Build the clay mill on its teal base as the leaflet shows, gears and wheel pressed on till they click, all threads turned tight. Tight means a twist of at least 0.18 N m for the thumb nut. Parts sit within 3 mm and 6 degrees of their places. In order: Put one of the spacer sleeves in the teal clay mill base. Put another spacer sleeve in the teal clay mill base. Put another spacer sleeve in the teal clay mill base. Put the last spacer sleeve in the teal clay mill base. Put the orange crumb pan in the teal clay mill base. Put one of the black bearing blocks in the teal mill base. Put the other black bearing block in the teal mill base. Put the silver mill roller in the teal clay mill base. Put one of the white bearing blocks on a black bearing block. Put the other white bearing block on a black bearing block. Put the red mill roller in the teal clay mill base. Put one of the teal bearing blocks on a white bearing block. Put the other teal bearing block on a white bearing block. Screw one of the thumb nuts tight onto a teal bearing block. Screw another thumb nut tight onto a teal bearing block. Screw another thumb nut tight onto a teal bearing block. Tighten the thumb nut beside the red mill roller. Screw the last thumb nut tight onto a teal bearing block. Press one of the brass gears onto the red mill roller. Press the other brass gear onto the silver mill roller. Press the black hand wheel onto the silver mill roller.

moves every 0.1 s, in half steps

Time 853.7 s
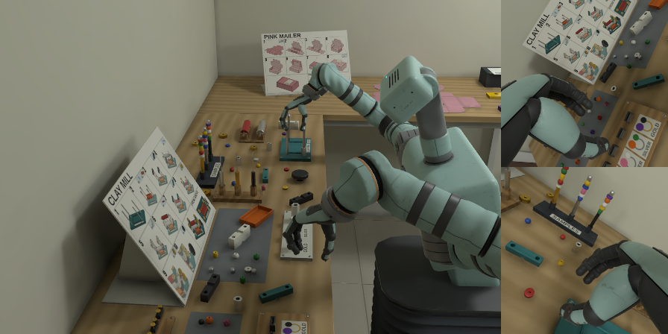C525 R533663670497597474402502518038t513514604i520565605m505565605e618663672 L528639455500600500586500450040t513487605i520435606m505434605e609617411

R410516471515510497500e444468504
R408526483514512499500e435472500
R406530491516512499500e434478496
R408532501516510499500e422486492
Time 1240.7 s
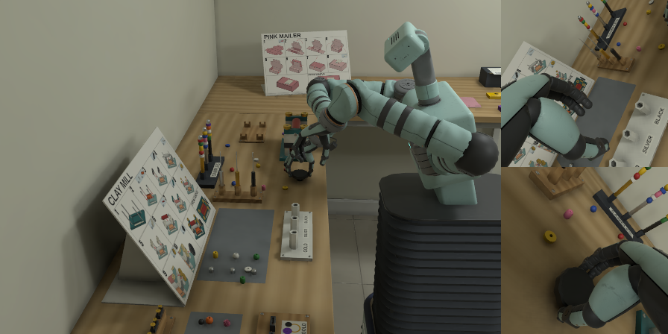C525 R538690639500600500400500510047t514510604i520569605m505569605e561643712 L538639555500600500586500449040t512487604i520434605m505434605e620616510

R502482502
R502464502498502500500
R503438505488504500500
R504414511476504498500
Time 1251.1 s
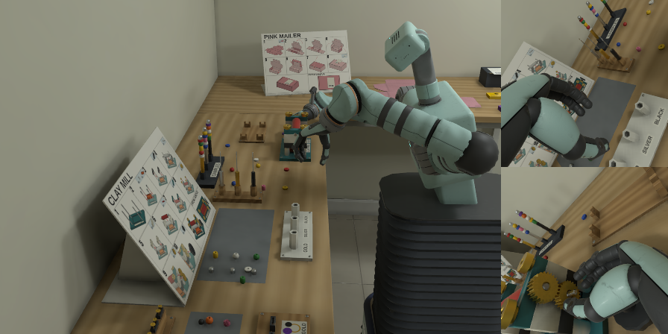C525 R541680725491500400409541508023t513521604i520557605m505557605e639689761 L538639556500600500586500449040t512487604i520434605m505434605e619616510

R501496494
hold
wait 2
R502498498
R503498494
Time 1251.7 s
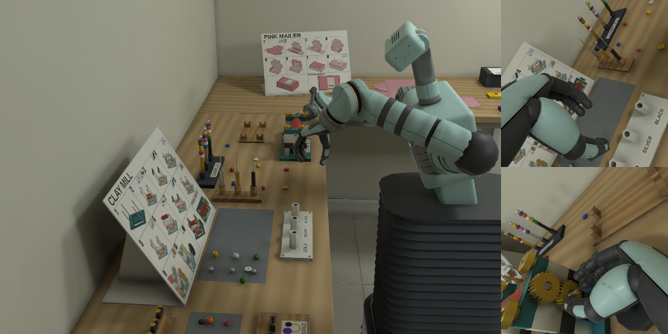C525 R541680724491500400409541508023t513521604i520557605m505557605e639689761 L538639556500600500586500449040t512487604i520434605m505434605e619616510

hold
hold
R500496500
hold
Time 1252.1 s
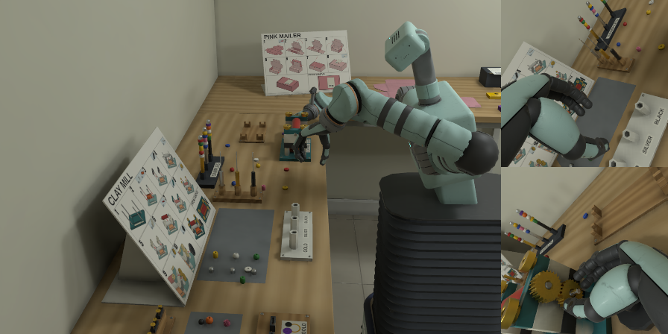C525 R541680724491500400409541508023t513521604i520557605m505557605e639690761 L538639556500600500586500449040t512487604i520434605m505434605e619616510

hold
hold
R505496527
R509496550
R507498536
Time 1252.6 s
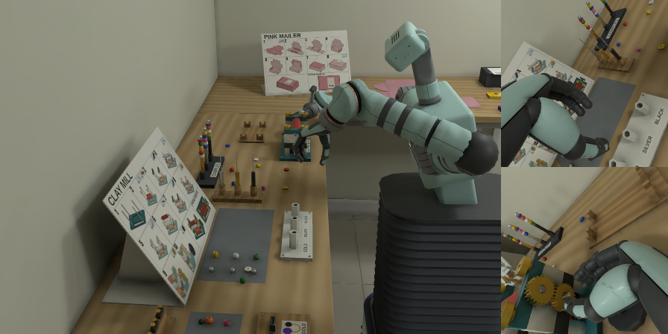C525 R542680730491500400409541508023t513521604i520557605m505557605e639688761 L538639556500600500586500449040t512487604i520434605m505434605e620616510

R504498513
hold
R500496498
hold
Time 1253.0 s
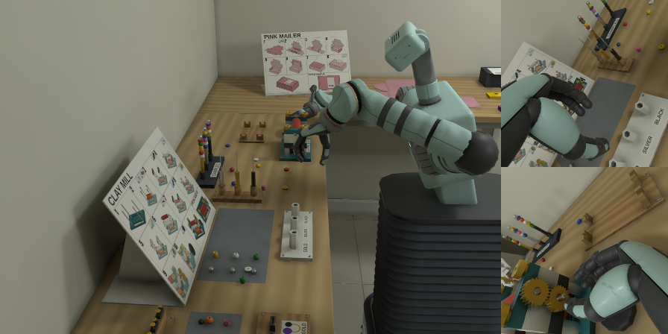C525 R542680731491500400409541508023t513521604i520557605m505557605e639688762 L538639556500600500586500449040t512487604i520434605m505434605e619616510

hold
Rt500495500i500506500m500506500
Rt500489500i500511500m500511500
Rt500484500i500515500m500516500
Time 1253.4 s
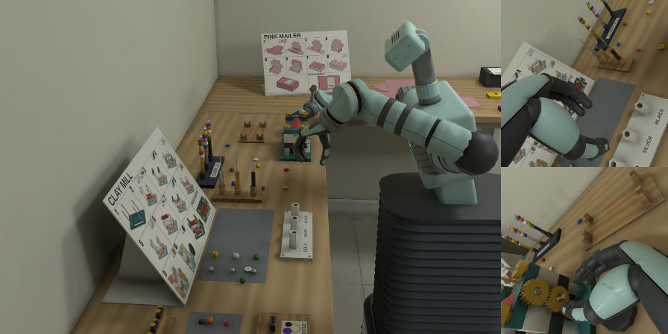C525 R542680731491500400409541508038t513515604i520565605m505565605e639688762 L538639556500600500586500449040t512487604i520434605m505434605e619616510

Rt500487500i500512500
hold
hold
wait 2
R502496500
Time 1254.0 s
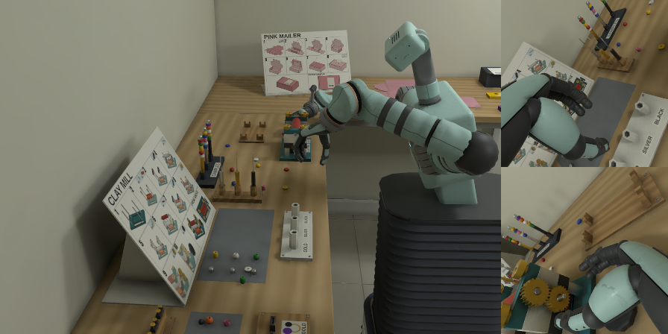C525 R542680731491500400409541508058t513504604i520574605m505574605e639688762 L538639556500600500586500449040t512487604i520434605m505434605e619616510

R502496502
R503496507
R504498511
R504498511
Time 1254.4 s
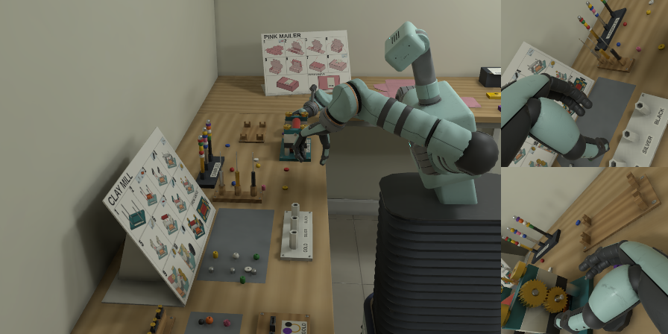C525 R542680733491500400409541508058t513504604i520574605m505574605e639688762 L538639556500600500586500449040t512487604i520434605m505434605e619616510

hold
hold
hold
R501498494
R500498490
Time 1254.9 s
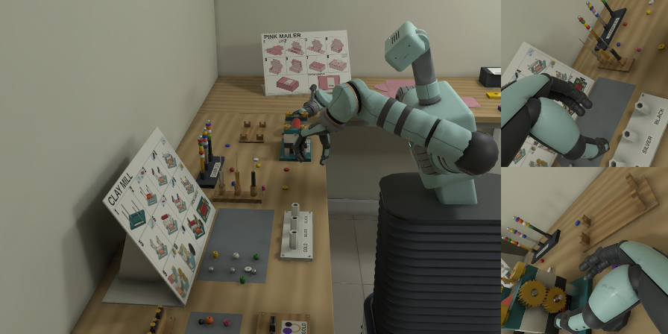C525 R542680733491500400409541508058t513504604i520574605m505574605e639688762 L538639556500600500586500449040t512487604i520434605m505434605e620616510

Re495510495
R503496496
hold
hold
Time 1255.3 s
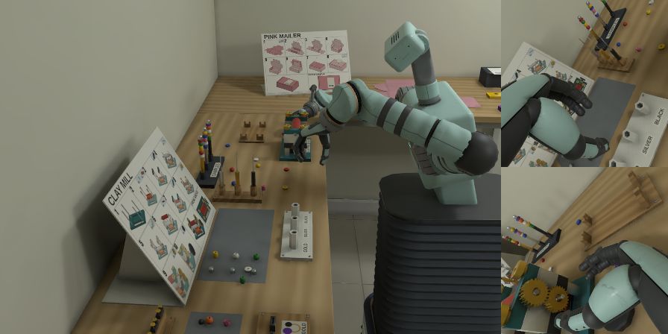C525 R542680732491500400409541508058t513504604i520574605m505574605e639689761 L538639556500600500586500449040t512487604i520434605m505434605e619616510

Rt500503500i500497500m500497500
Rt500509500i500491500m500492500
Rt500512500i500488500m500488500
Rt500512500i500488500m500488500
Rt500504500i500499500m500498500
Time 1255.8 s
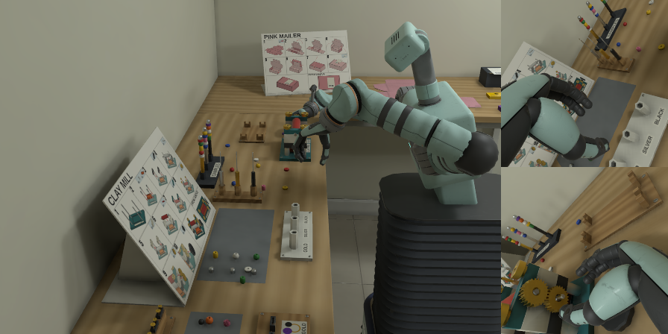C525 R542680732491500400409541508036t513515605i520563605m505563605e639689761 L538639556500600500586500449040t512487604i520434605m505434605e619616510

Rt500507499i500496500m500497499
Rt499500500m500497500
Rt500503500i500495500m500495500
Rt500505499i500497499m500497499
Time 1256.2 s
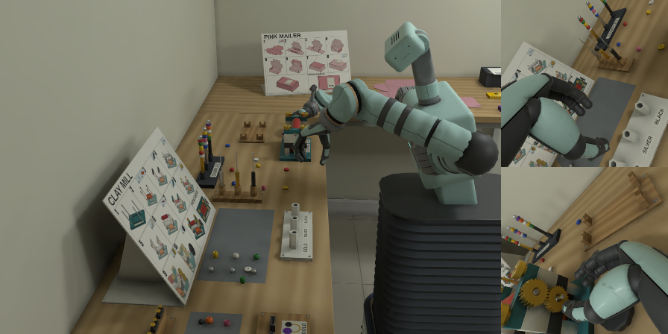C525 R542680732491500400409541508028t513518604i520559605m505559605e639689761 L538639556500600500586500449040t512487604i520434605m505434605e619616510

Rt502518496i499492498m500493497
Rt500501500i500499500m500499500
R500498490t501507498i499495499m500495499
R499498482t499492502i500503501m500503502
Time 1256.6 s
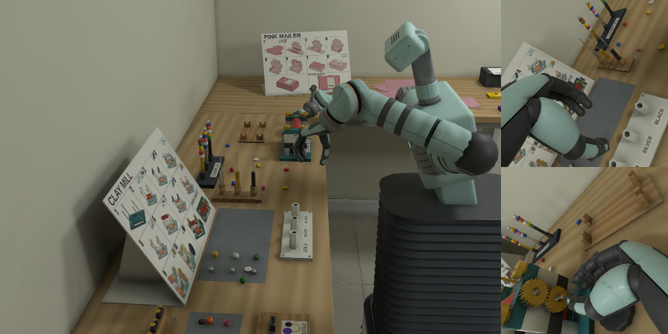C525 R542680731491500400409541508016t513527603i520555604m505555604e639689761 L538639556500600500586500449040t512487604i520434605m505434605e619616510

R501496482
R501496486i501504501
R500496488
R502496488t500499500
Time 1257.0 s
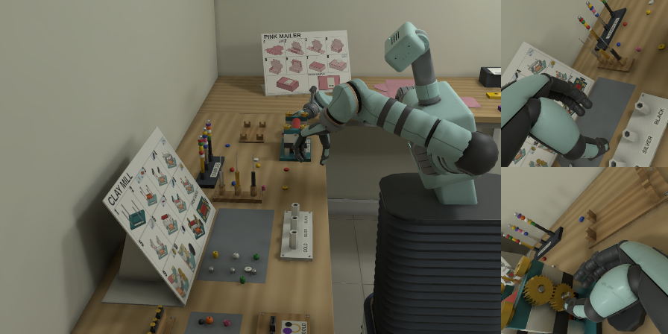C525 R542680728491500400409541508024t512521604i520557605m505558605e639690761 L538639556500600500586500449040t512487604i520434605m505434605e619616510

R502498490
R501498494
R501496496
hold
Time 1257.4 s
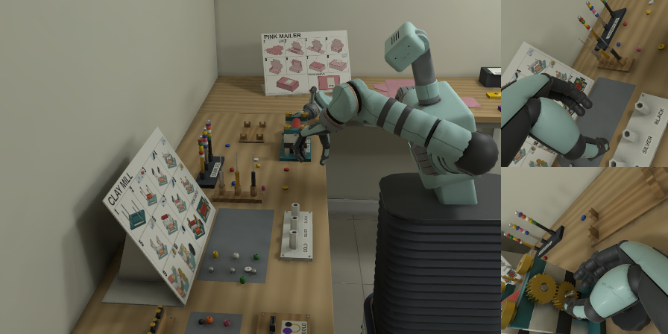C525 R541680726491500400409541508024t512521604i520558605m505558605e639690761 L538639556500600500586500449040t512487604i520434605m505434605e619616510

hold
hold
R503498496
R501498494
hold
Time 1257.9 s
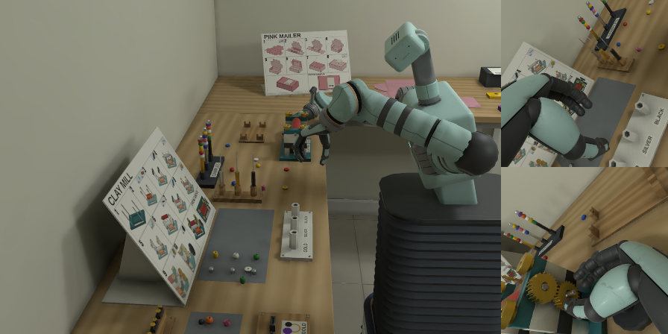C525 R541681726491500400409541508024t512521604i520558605m505558605e639690761 L538639556500600500586500449040t512487604i520434605m505434605e619616510

R502496498
hold
hold
R503498496
R501498494
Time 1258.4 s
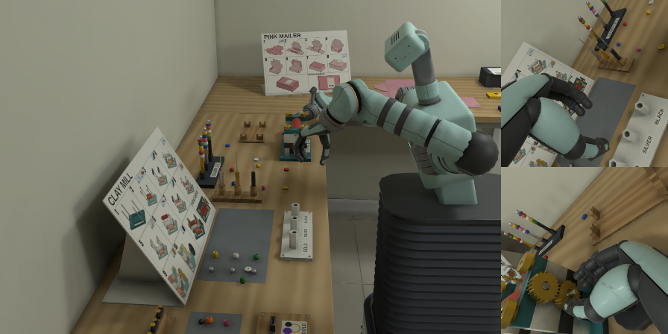C525 R541681725491500400409541508024t512521604i520558605m505558605e639690761 L538639556500600500586500449040t512487604i520434605m505434605e619616510

R501496494
hold
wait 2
R502498498
R501498496
